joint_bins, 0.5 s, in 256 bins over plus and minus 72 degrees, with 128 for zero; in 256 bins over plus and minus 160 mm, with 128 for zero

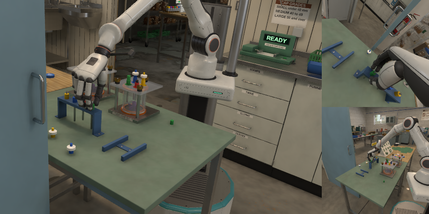R joints 39 32 97 35 25 -65, 631 -373 122, 0 -1 -100, 97 -26 0, 28, tips 22 42 176, 34 91 178, 9 91 178, -14 57 94, -30 56 85. Torso joints 540. Base. Camera 1745 91 611, -92 -16 -37, -21 97 11

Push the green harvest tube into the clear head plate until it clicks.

128 128 128 128 128 128 25 128 133 128 128 120 128 128 120 128 128 128 128 128 128 128 128 128 128 128
